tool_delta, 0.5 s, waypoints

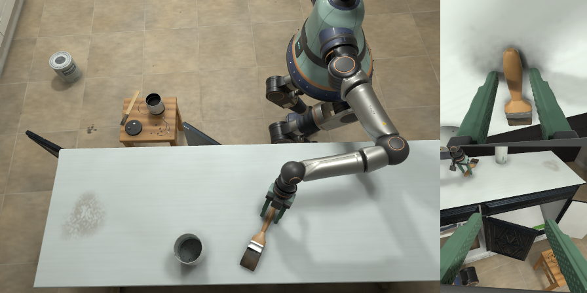R 127 704 914, -35 46 -81, -92 -2 39, 80. L 141 1077 201, -20 90 -38, 89 0 -46, 39. Camera 1892, -2 92 39, 100 3 0

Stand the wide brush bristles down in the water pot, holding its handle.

L500500500500500499461
